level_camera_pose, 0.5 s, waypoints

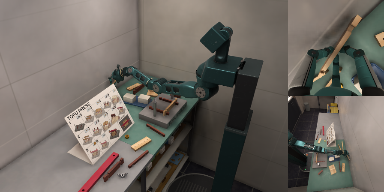R -246 904 1638, -44 84 33, 83 52 -22, 17, tips 0 -16 153, 15 8 153, -15 9 155. Base. Camera 1001, 0 53 85, 100 1 0
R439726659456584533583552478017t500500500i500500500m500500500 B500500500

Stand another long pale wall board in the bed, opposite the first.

R439717659456584533583552478002t500506498i497499499m504498498
